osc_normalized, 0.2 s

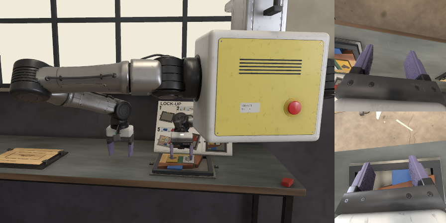R 359 139 935, -73 10 -67, 13 99 0, 71. L 304 388 974, 11 -2 -99, 21 98 0, 65. Base. Camera -685 307 1288, 98 -10 -15, -10 -100 1

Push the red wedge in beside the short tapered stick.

[-0.083, -0.273, 0.087, 0.002, -0.029, 0.182, -0.38, 0.000, 0.000, 0.000, 0.000, 0.000, 0.000, -0.39, 0.000, 0.000, 0.000]
